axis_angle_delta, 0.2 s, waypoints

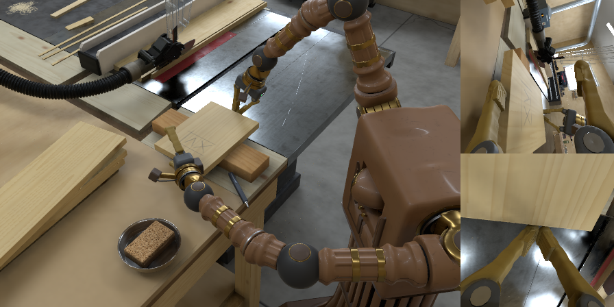R 392 -450 919, 34 -14 -93, 66 -66 34, 0. L 598 -242 971, 26 -96 -6, 2 -6 100, 100. Camera 562 746 1833, -9 -73 -67, -99 13 -1

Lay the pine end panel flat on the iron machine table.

right position: 0.7 0.7 0.0; rotation: 0.76 0.31 0.57 0.2
left position: -0.7 -0.8 0.2; rotation: 0.95 0.29 -0.08 0.6
